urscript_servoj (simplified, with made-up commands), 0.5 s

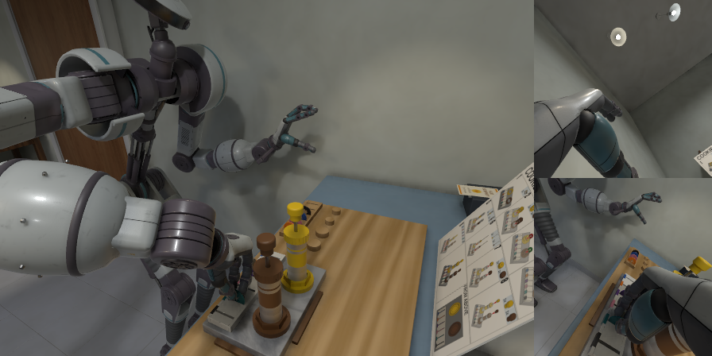R joints 123 75 -113 112 123 -54 -73, 559 -314 86, -1 4 -100, -3 100 4, 3, tips 21 46 153, 34 69 154, 9 69 155. L joints -9 13 17 141 12 21 5, 477 313 249, 100 -1 -2, -2 9 -100, 119, tips 21 14 152, 30 -130 154, 6 -130 154. Torso joints 423. Base. Camera 876 -690 543, -47 79 -40, 87 49 -5
right: servoj([2.1475, 1.3109, -1.9747, 1.9538, 2.1554, -0.9435, -1.2655])
right: rq_move(248)
right: set_thumb([0.021, 0.046, 0.153])
right: set_index([0.034, 0.069, 0.154])
right: set_middle([0.009, 0.069, 0.155])
left: servoj([-0.1617, 0.2332, 0.2979, 2.4595, 0.2113, 0.3668, 0.0891])
left: rq_move(0)
left: set_thumb([0.021, 0.014, 0.152])
left: set_index([0.030, -0.130, 0.154])
left: set_middle([0.006, -0.130, 0.154])
set_torso([0.423])
set_base([0.000, 0.000, 0.0000])

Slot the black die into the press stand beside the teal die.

right: servoj([2.1772, 1.2913, -1.9533, 1.9981, 2.1382, -0.9487, -1.1745])
right: rq_move(228)
right: set_thumb([0.021, 0.041, 0.153])
right: set_index([0.034, 0.074, 0.154])
right: set_middle([0.009, 0.075, 0.154])
left: servoj([-0.1644, 0.2335, 0.2949, 2.4504, 0.2099, 0.3737, 0.0890])
left: set_thumb([0.021, 0.013, 0.152])
set_torso([0.426])
